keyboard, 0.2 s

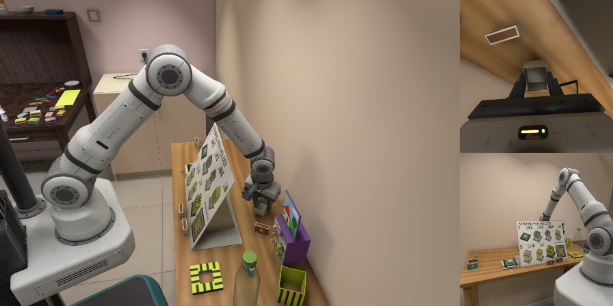R 135 694 733, 11 98 18, -85 -1 53, 41. Base. Camera 734, 2 55 84, 100 -3 0

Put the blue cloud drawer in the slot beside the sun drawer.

> w1 q15 x2
